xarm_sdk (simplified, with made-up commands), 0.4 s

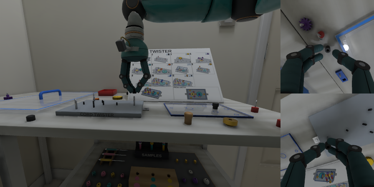R 512 -64 75, 1 0 -100, 55 83 1, 3, tips 0 -12 145, 12 8 147, -12 8 147. L 566 502 36, 0 0 -100, 67 -74 0, 20, tips 0 20 145, 12 -17 146, -12 -17 146. Base. Head -11 9. Camera 178 -18 110, 97 -19 -16, -19 -98 0
right.set_servo_cartesian([511.8, -63.9, 75.4, 179.6, 0.4, 146.4])
right.set_gripper_position(20)
right.move_thumb(0.0, -11.9, 145.1)
right.move_index(11.5, 8.0, 146.7)
right.move_middle(-11.5, 8.4, 146.9)
left.set_servo_cartesian([566.3, 501.7, 36.3, -179.8, -0.1, 42.3])
left.set_gripper_position(132)
left.move_thumb(0.0, 19.9, 144.8)
left.move_index(11.5, -16.7, 145.8)
left.move_middle(-11.5, -16.7, 145.8)
base.move(0.0, 0.0, 0.0)
head.move(-11.0, 9.1)

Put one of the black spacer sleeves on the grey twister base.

right.set_servo_cartesian([510.4, -64.2, 58.2, 176.6, 0.8, 146.4])
right.set_gripper_position(0)
right.move_thumb(0.0, -7.7, 143.6)
right.move_index(11.5, 4.6, 145.6)
right.move_middle(-11.5, 4.7, 145.6)
left.set_servo_cartesian([566.7, 497.7, 23.0, -179.8, -0.1, 37.8])
left.move_thumb(0.0, 19.5, 145.8)
left.move_index(11.5, -17.5, 146.8)
left.move_middle(-11.5, -17.5, 146.8)
